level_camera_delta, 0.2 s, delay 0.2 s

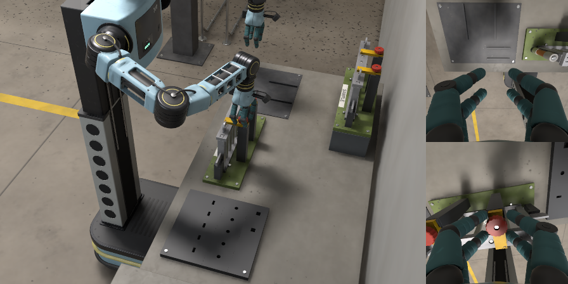R 104 1126 1333, 0 100 -1, -45 0 -89, 27, tips 18 -21 131, 19 22 131, -19 22 131, -19 -22 131. L 159 1055 1716, 0 100 0, -31 0 -95, 33, tips 19 24 131, 19 -25 131, -19 -24 131, -19 24 131. Base. Camera 1319, 0 68 73, 100 0 0

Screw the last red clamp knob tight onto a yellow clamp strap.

R501499500500366501499i500500500m500500500r500500500 L500500500500500500499t500500500i500500500m500500499r500499499 B500500500
